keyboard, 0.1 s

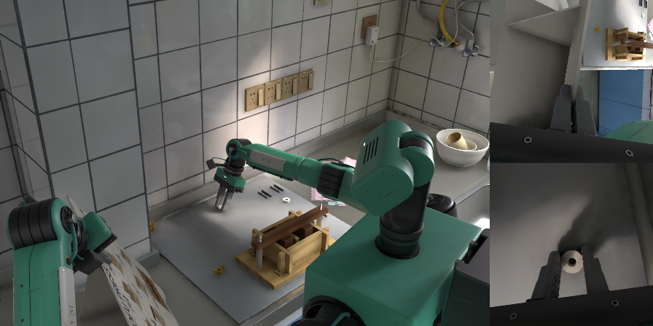R -69 1023 1525, -29 93 -23, -61 1 79, 25. L -246 618 743, 19 78 59, 76 -50 42, 3. Base. Camera 1048, 1 49 87, 100 -1 0

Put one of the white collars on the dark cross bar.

R> d2 r9 s5 x24 L> x2
